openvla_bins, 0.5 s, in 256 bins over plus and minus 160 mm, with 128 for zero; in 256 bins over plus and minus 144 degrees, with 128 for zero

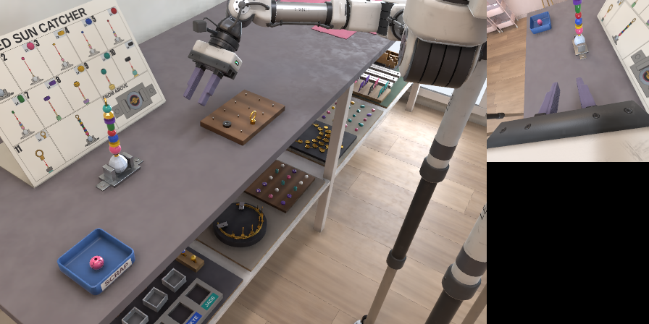R -108 -149 1047, -45 89 -3, -81 -40 43, 33. Camera 696, 3 -76 -65

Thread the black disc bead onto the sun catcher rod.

175 141 177 128 128 128 77
